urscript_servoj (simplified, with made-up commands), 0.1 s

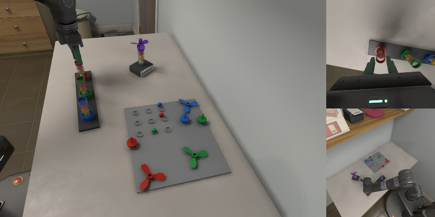R joints -66 39 83 0 58 30, 323 443 111, 0 0 -100, 59 -81 0, 33. Torso joints 400. Base. Camera 670 -244 573, 1 69 -72, 100 4 5
servoj([-1.1592, 0.6759, 1.4465, 0.0052, 1.0206, 0.5296])
rq_move(179)
set_torso([0.400])
set_base([0.000, 0.000, 0.0000])

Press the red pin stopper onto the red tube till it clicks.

servoj([-1.1531, 0.6601, 1.4453, 0.0051, 1.0374, 0.5235])
